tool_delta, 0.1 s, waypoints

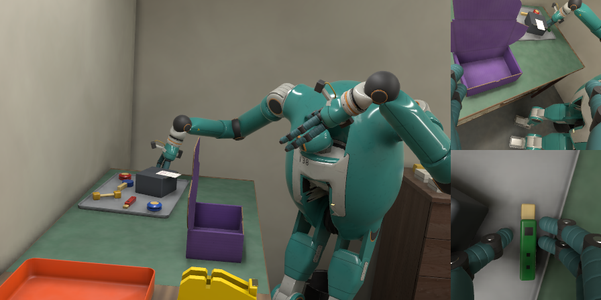R -219 523 1717, -33 94 4, -21 -12 97, 27, tips 0 -23 145, 12 22 147, -12 21 147. L 204 184 1106, -58 54 61, 50 -36 79, 126, tips 0 75 145, 12 -74 147, -12 -74 147. Base. Camera 548, 2 22 97, 100 -8 0

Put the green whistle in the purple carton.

R501500501499500500490t500507500i500492499m500496500 L500499500500500500500 B501500500
